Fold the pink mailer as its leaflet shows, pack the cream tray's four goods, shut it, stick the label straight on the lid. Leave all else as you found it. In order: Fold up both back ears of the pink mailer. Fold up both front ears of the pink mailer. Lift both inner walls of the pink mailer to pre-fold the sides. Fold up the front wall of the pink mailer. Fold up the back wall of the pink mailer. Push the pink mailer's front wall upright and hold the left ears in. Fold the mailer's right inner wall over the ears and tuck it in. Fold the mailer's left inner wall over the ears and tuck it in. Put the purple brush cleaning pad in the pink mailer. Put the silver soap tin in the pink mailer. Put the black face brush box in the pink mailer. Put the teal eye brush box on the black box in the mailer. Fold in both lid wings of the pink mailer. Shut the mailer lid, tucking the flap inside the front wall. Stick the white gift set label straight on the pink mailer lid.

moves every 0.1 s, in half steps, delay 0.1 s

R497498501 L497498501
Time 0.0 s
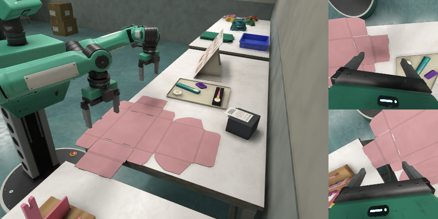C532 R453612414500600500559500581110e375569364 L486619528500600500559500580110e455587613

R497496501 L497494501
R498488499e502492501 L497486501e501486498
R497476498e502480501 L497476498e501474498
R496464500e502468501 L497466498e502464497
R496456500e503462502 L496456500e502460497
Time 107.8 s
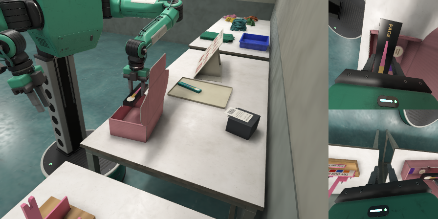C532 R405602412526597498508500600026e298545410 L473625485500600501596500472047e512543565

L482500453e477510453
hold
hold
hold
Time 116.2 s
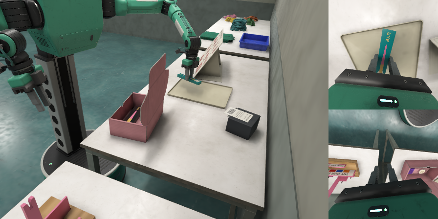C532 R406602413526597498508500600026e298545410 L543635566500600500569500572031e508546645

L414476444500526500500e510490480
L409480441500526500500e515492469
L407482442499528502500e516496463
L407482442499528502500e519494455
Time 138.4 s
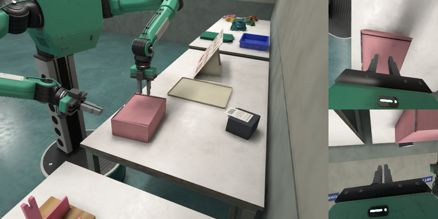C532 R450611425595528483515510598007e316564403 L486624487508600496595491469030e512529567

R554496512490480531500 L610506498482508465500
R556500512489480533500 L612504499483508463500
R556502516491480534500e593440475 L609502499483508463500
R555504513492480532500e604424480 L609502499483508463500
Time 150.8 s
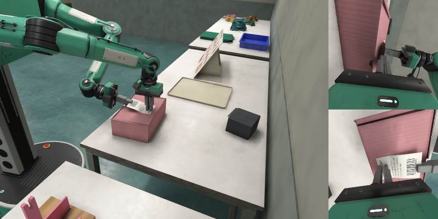C532 R490634467502600499404502529007e410546429 L470629474595518474517402496000e430575569

L497494501500500500514
L489488503
L457480513
R497500501501500498522 L418476522e502496513
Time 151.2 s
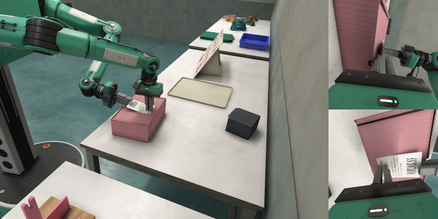C532 R490634468502600499404502529006e410546429 L469627474595517475517402496014e431575569

R489476503 L403470527
R474454507 L406464526
R448456515 L406460526e500500504
R427482523 L412460523e501498498
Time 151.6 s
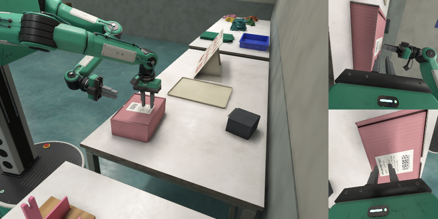C532 R487628468503600500404503529028e409542425 L450621479595518474517402496014e431575572

R436514519 L441472515
R463534510
R485538505
R494528501e505516510
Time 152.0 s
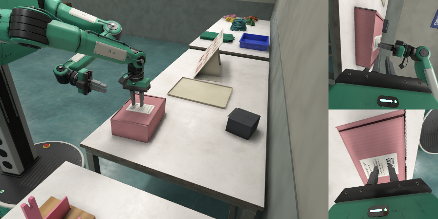C532 R476632472503600500404503529028e406538419 L440617482595518474517402495014e431575571

R497512501
hold
hold
hold
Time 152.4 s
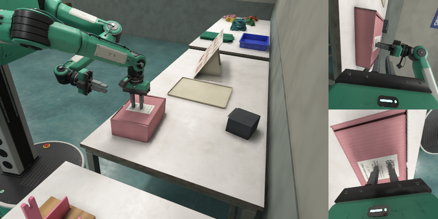C532 R476634472503600500404503529028e407539420 L440617482595518474517402495014e431575571

R496460500
R490420494
R471408470e477438457
R446428447
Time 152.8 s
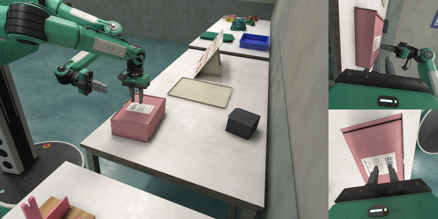C532 R475624471503600500404503529028e406535417 L440617482595518474517402495014e431575571

R435440431
R431446429
R431446429e443460425
R435450434e442462434
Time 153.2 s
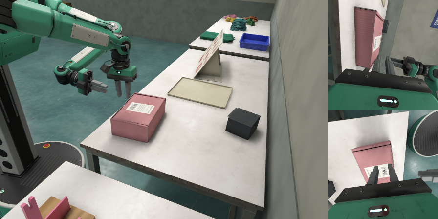C532 R462612457503600500404503529028e396524401 L440617482595518474517402495014e431575571

R458466457
R482486484
R497498501
hold
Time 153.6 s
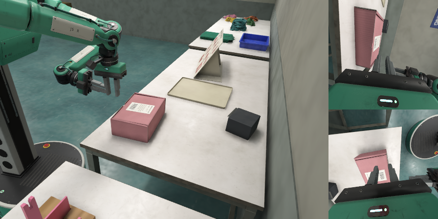C532 R455607449503600500404503529028e387518392 L440617482595518474517402495014e431575571

hold
hold
hold
hold
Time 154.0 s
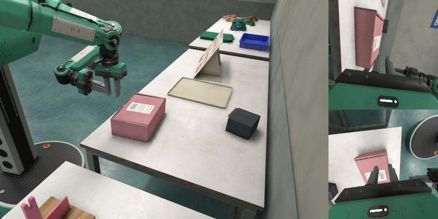C532 R455607449503600500404503529028e387518392 L440617482595518474517402495014e431575571

hold
hold
hold
hold
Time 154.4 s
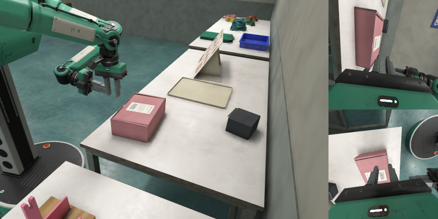C532 R455607449503600500404503529028e387518392 L440617482595518474517402495014e431575571

hold
hold
hold
hold
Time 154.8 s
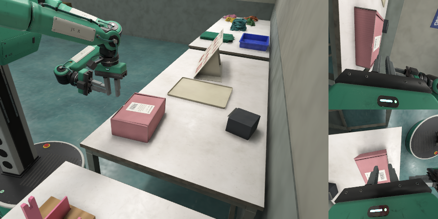C532 R455607449503600500404503529028e387518392 L440617482595518474517402495014e431575571

done
